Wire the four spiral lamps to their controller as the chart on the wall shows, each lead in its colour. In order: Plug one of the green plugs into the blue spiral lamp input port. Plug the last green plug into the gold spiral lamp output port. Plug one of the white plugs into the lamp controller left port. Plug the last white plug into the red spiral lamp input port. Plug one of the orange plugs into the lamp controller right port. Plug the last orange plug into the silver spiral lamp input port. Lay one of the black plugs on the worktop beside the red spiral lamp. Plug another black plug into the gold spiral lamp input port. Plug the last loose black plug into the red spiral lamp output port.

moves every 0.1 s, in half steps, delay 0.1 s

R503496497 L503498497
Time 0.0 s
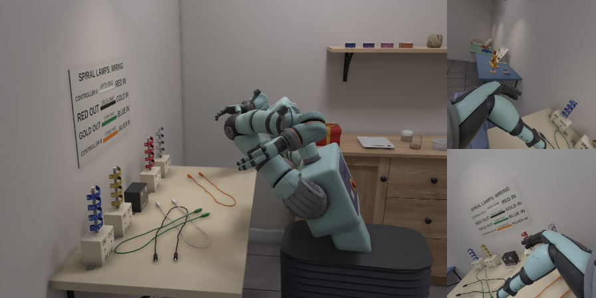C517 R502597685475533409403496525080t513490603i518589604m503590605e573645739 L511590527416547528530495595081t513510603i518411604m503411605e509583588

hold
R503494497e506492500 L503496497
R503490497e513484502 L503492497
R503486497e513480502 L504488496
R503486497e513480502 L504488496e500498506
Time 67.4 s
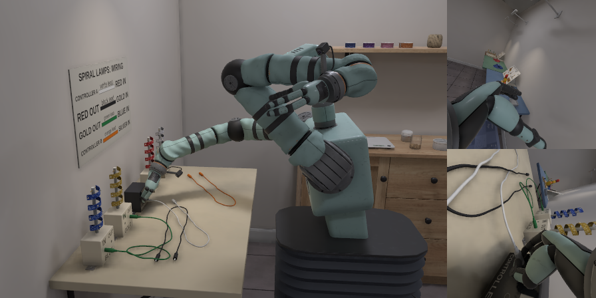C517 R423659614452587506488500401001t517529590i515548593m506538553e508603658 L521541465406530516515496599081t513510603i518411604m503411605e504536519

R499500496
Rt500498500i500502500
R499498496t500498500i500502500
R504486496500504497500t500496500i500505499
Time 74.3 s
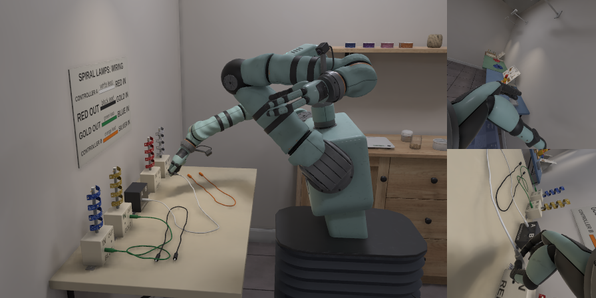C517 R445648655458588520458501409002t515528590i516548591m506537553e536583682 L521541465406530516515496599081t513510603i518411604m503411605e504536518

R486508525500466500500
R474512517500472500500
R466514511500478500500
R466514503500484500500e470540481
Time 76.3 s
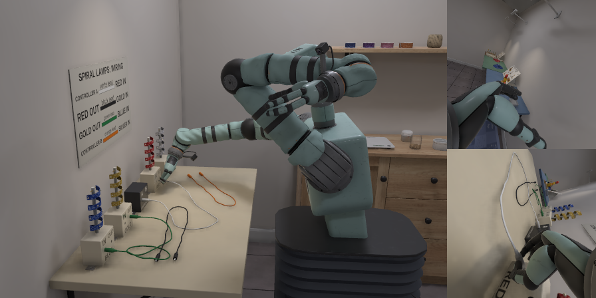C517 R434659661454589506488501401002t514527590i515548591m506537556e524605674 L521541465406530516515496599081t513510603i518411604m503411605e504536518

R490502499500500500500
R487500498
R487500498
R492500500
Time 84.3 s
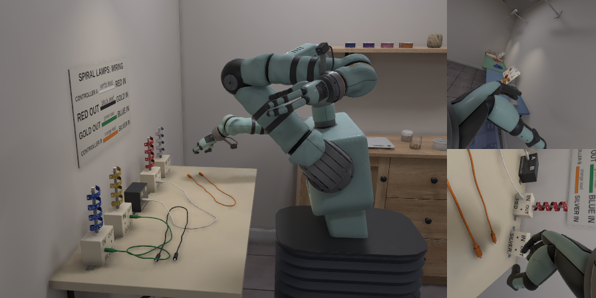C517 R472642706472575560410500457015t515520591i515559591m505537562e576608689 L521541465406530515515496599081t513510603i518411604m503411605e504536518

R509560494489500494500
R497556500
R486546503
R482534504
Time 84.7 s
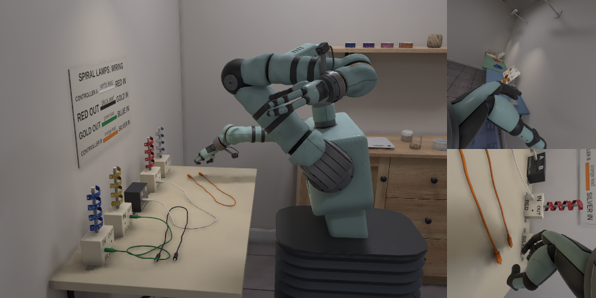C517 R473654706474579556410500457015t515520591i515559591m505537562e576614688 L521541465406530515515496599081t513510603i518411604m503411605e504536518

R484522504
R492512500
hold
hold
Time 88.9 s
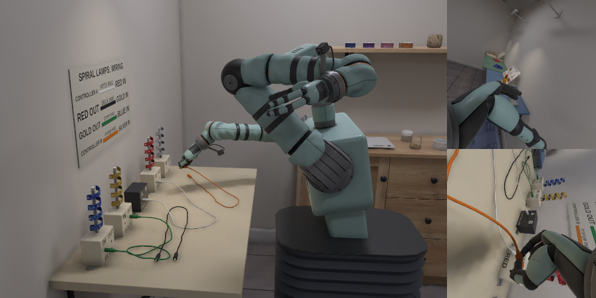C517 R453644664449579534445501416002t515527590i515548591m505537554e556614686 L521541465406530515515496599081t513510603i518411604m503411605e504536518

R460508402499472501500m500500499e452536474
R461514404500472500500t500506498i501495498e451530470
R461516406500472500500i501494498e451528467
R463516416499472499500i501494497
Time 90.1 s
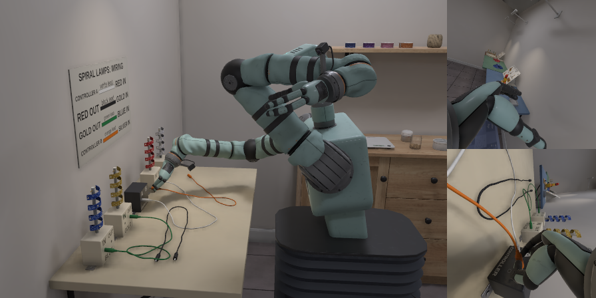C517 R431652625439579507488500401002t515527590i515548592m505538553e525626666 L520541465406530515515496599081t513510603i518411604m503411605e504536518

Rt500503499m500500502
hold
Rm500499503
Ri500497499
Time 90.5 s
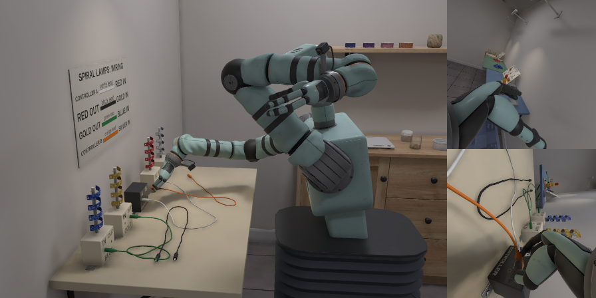C517 R431652625439579507488500401002t515527590i516548592m505538554e525626666 L521541465406530515515496599081t513510603i518411604m503411605e504536518

hold
hold
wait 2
R497502500
hold
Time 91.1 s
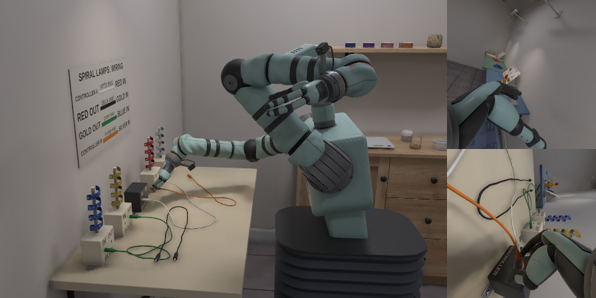C517 R432652626439579507488500401002t515527590i515548592m505537556e525626666 L521541465406530515515496599081t513510603i518411604m503411605e504536518

hold
R499500499
hold
R497502500
R496512499
R494522497
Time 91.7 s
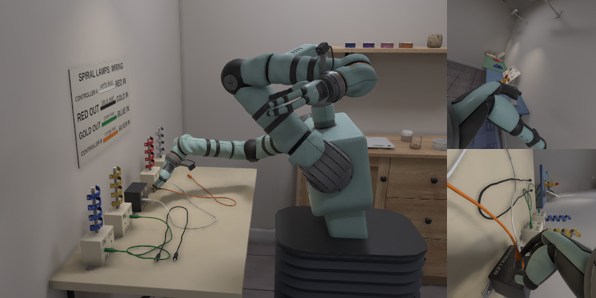C517 R431652626439579507488500401002t515527590i515548592m505537556e525626666 L521541465406530515515496599081t513510603i518411604m503411605e504536518

R493526499
R493526499
R494522497
R494516497
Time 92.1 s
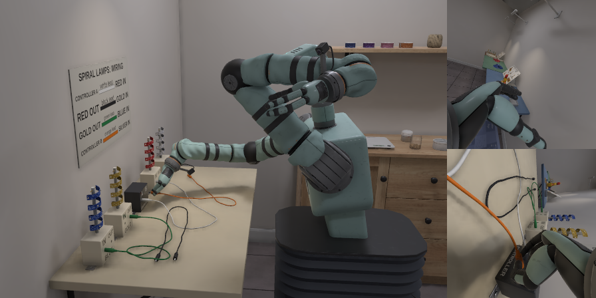C517 R431657626439579507488500401002t515527590i515548592m505537556e525629664 L521541465406530515515496599081t513510603i518411604m503411605e504536518

R492508497
R490502499
R489500500
R489500500
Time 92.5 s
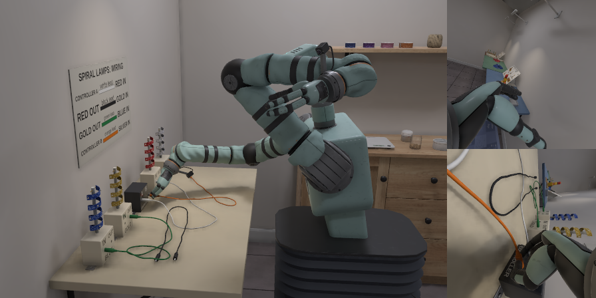C517 R429659626439579507488500401002t515527590i515548592m505537556e524629663 L521541465406530515515496599081t513510603i518411604m503411605e504536518

R490502499
R492502500
R493500501501500501500
hold
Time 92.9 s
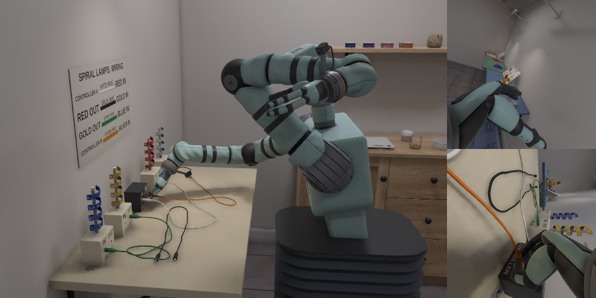C517 R428659626439579507488500401002t515527590i515548592m505537556e523629662 L521541465406530515515496599081t513510603i518411604m503411605e504536518

Rt501504499i501496498
Rt501505498i501495497m500501499
Rm500501498
R496502499t500506498i501494497
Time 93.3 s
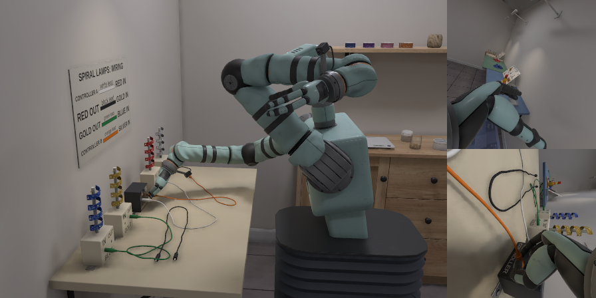C517 R428659626439579508488500401002t515528590i516548592m505537556e523629662 L521541465406530515515496599081t513510603i518411604m503411605e504536518

Rt500508497i501492496
R494500500t501514493i503487492
R491498503t502518489i504483488
R489498503t502519489
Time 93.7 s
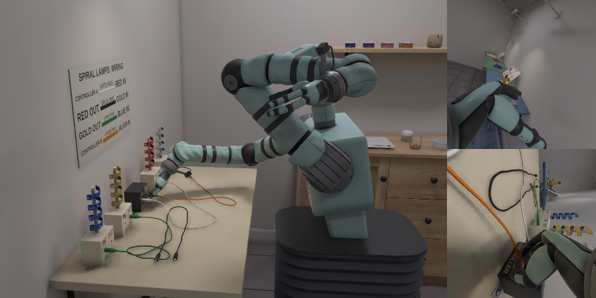C517 R427659626439579508488500401002t515528590i515548592m505538554e523629662 L521541465406530515515496599081t513510603i518411604m503411605e504536518

R486500503i504482488m500500499
R484500504i504482487
R484500504
R483502506
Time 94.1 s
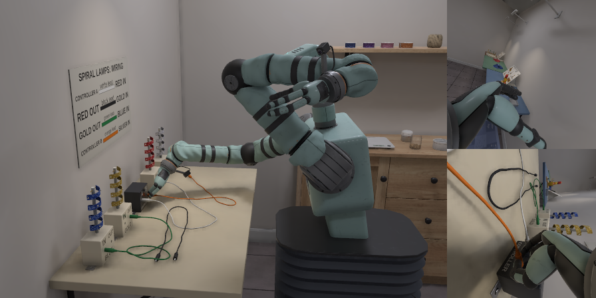C517 R426659627439579507488500401002t516528591i516548592m505538553e522629661 L521541465406530515515496599081t513510603i518411604m503411605e504536518

R483502506
R484502507
R487502507
R487502507
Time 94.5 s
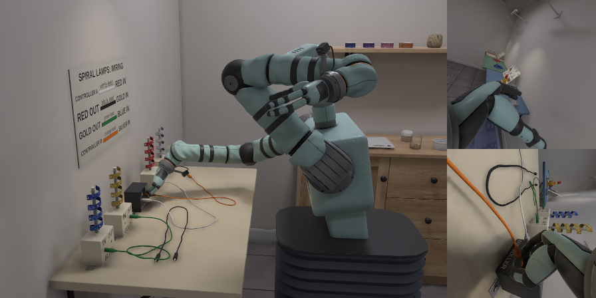C517 R425659627439579507489500401002t517529590i516548592m505538553e521628660 L521541465406530515515496599081t513510603i518411604m503411605e504536519

R486504506
hold
hold
R490504501t500510495i502490495
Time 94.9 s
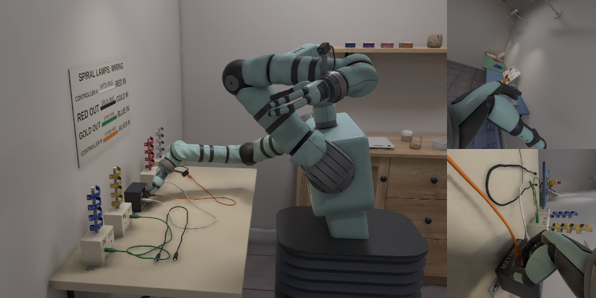C517 R425659627439579507489500401001t518529590i516549592m505538553e521628660 L521541465406530515515496599081t513510603i518411604m503411605e504536519

R493504499t500500501i500499500
R494504497t500499500i500501500
R496504496t499498500i498502500
Rt500497500i499503500
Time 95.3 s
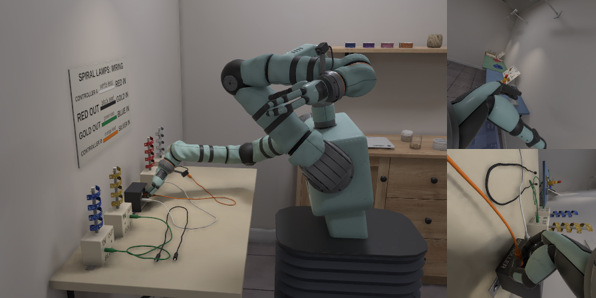C517 R424659627439579508488500401003t518528591i516549592m505538553e521628660 L520541465406530515515496599081t513510603i518411604m503411605e504536519

R499496496t500497500i499503500
R504484496500502500500t498492500i499509500m500499503
R510474496500506500500t497492500i499507500m500499506
R517464494500508500500t497496500m500499506
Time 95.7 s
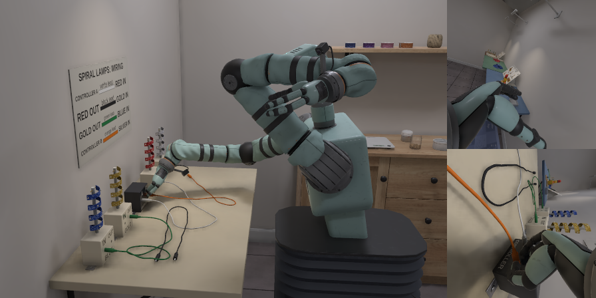C517 R425657626439579509487500401012t517522591i515556592m505537554e521628661 L520541465406530516515496599081t513510603i518411604m503411605e504536518

R523458492500512500500t498500500m500500505
R527460487500518500500m500500504
R530468485501524501500
R530478482503528503500
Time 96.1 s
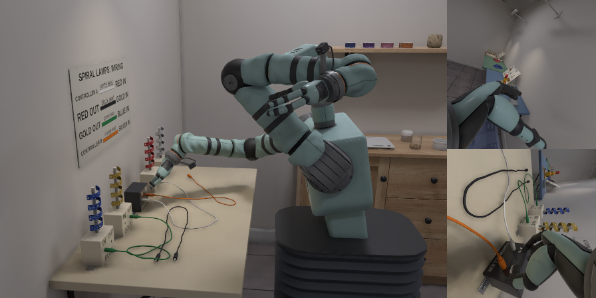C517 R431648625440578516475501403015t514520591i515558592m505536561e525625666 L521541465406530515515496599081t513510603i518411604m503411605e504536518

R528486480503532506500
R528492478503534509500
R527492476501534507500
R523492478501534504500
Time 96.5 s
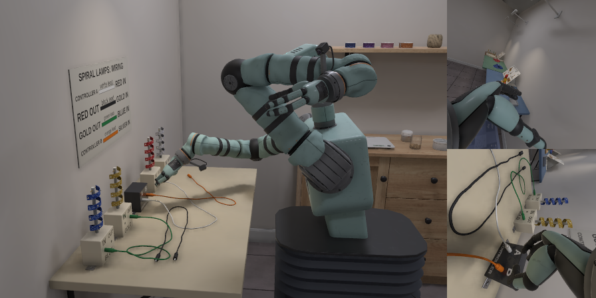C517 R438644621442574533452501412015t514520591i515558592m505536562e528626669 L521541465406530515515496599081t513510603i518411604m503411605e504536518

R519492479501534501500
R517494480500534500500
R514494480500534500500
R513492482500534500500
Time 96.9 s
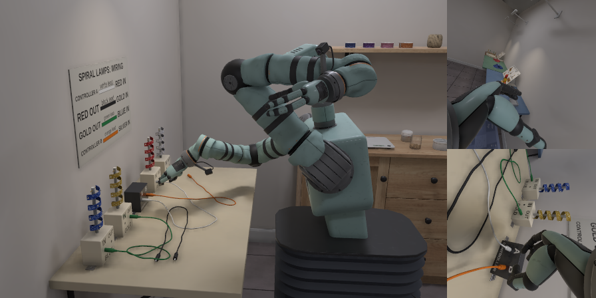C517 R443643618451574547431500428015t514520591i515558592m505536562e527631664 L521541465406530515515496599081t513510603i518411604m503411605e504536518

R511492483499534499500
R507494485500530497500
R506496486501526499500
R506498489500520500500
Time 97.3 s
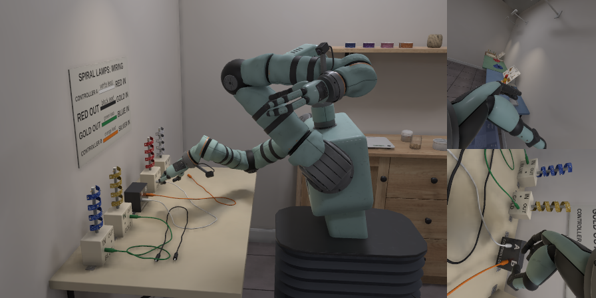C517 R447641615464574557416500446015t514520591i515558592m505536562e522635656 L521541465406530515515496599081t513510603i518411604m503411605e504536518

R503498492500516500500
R500498494
hold
hold
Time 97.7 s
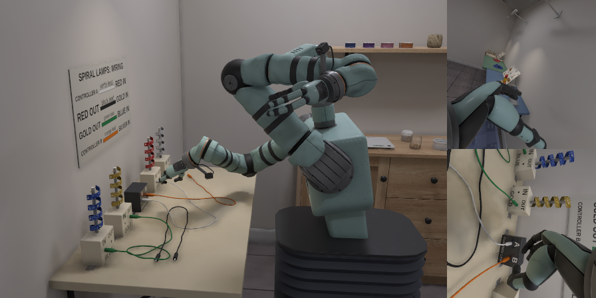C517 R448640614469574560411500454015t514520591i515558592m505536562e520637651 L521541465406530515515496599081t513510603i518411604m503411605e504536518

hold
B500497500
B500490500
B500480500
B499469500
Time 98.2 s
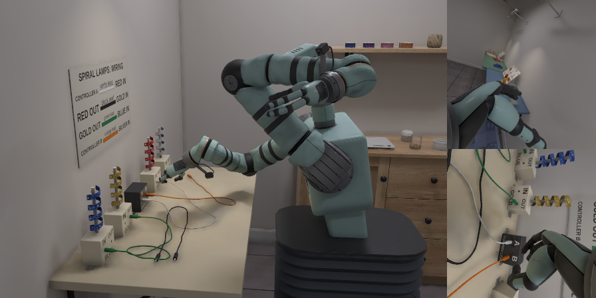C517 R448640616469574560411500454015t514520591i515558592m505536562e520637653 L521541467406530516515496599081t513510603i518411604m503411605e505536521

B499459500
B499451500
B499445500
B499440499
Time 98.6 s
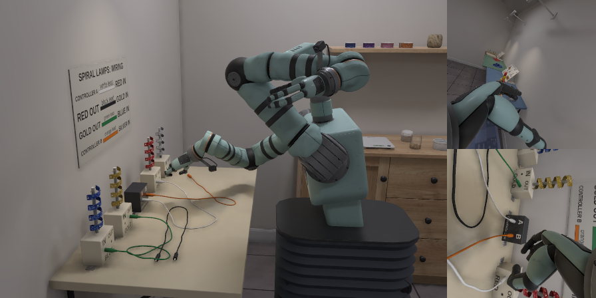C517 R451640636469574560411500454015t514520591i515558592m505536562e523637670 L524541487406530516515496599081t513510603i518411604m503411605e507536538

B499436499
B498434500
B498434500
B499437500
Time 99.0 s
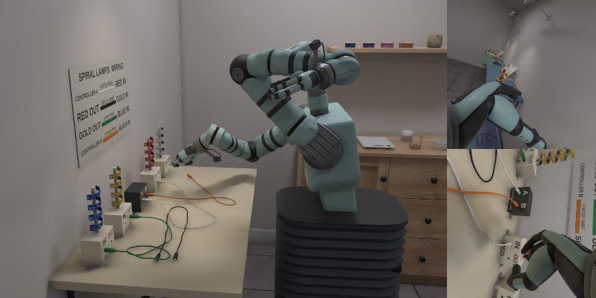C517 R454641664469574560411500455015t514520591i515558592m505536562e526637697 L527541515406530516515496599081t513510603i518411604m503411605e511536565

B499442500
B499447500
B499453499
B499462499
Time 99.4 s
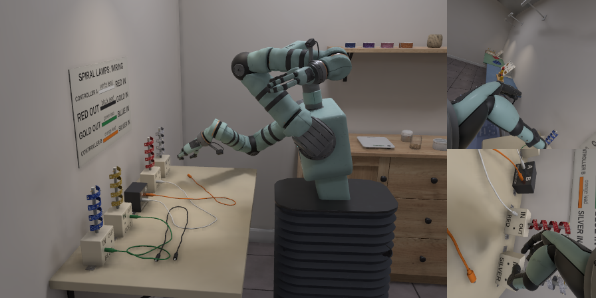C517 R457641690469574560411500454015t514520591i515558592m505536562e531637724 L530541541406530515515496599081t513510603i518411604m503411605e515535592

B499472500
B499483500
B500493500
hold
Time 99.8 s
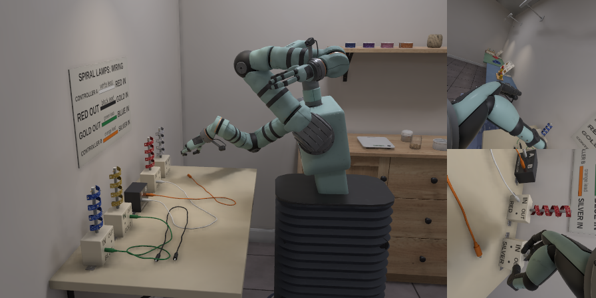C517 R459641701470574560411500455015t514520591i515558592m505536562e532637737 L531541552406530516515496599081t513510603i518411604m503411605e517535605

hold
hold
hold
hold
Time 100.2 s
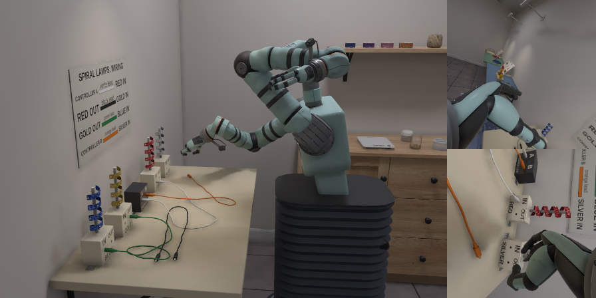C517 R459641700470574560411500455015t514520591i515558592m505536562e533637738 L531542551406530516515496599081t513510603i518411604m503411605e517535606

hold
hold
R507510496494500497500
R513522493487502493500
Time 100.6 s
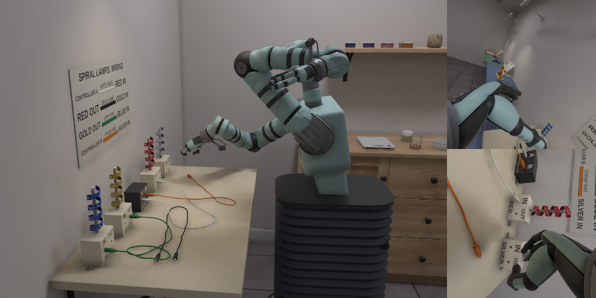C517 R459641700470574559411500455015t514520591i515558592m505536562e533637738 L531542551406530516515496599081t513510603i518411604m503411605e517535606

R514528492483502491500
R513530493479502490500
R509530494479502490500
R503530497480502491500
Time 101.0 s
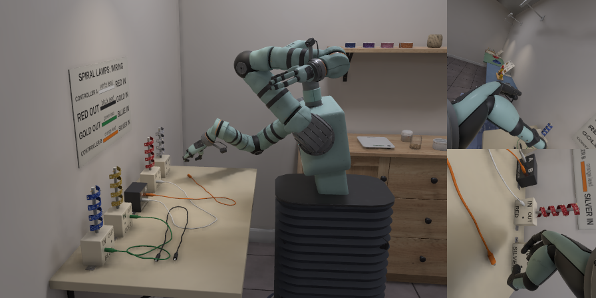C517 R462649698476584549410500456015t514520591i515558592m505536562e536640738 L531541551406530516515496599081t513510603i518411604m503411605e517535606

R494532503487500496500
R489536506
R487528507500500500500
R489518506
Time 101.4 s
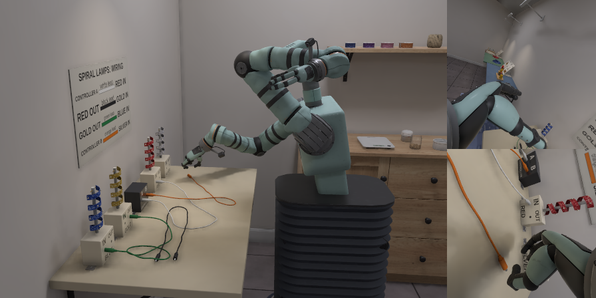C517 R460657698479588542410500456015t514520591i515558592m505536562e539642739 L531541551406530516515496599081t513510603i518411604m503411605e517535606

R494508503
hold
R503498500
hold
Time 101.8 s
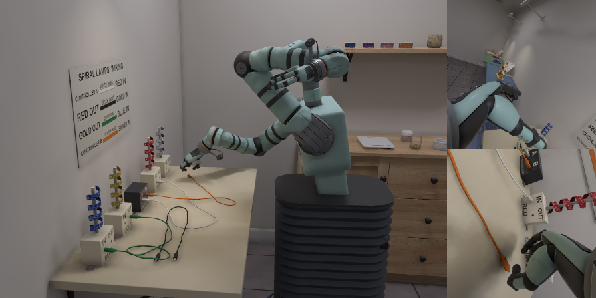C517 R458659699479588543410500456015t514520591i515558592m505536562e539643739 L531541551406530516515496599081t513510603i518411604m503411605e517535606

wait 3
R504494499
R506492500
hold
hold
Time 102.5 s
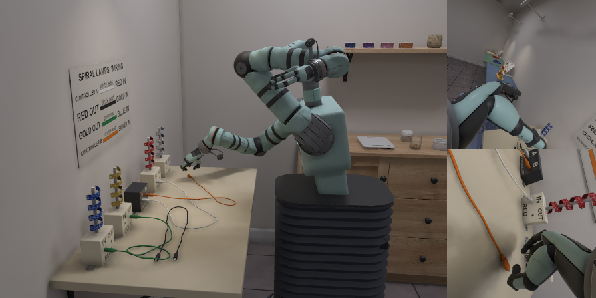C517 R459658699479588543410500456015t514520591i515558592m505536562e539643739 L531541551406530516515496599081t513510603i518411604m503411605e517535606

hold
R499512507
R496528513
R496534513
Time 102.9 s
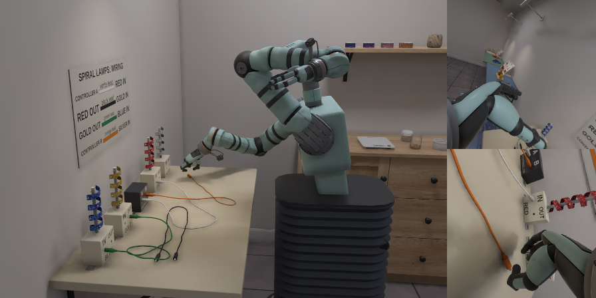C517 R459661700479588543410500457015t514520591i515558592m505536562e540643739 L531542551406530516515496599081t513510603i518411604m503411605e517535606

R497532508
R500526503
R503518500
R503508500
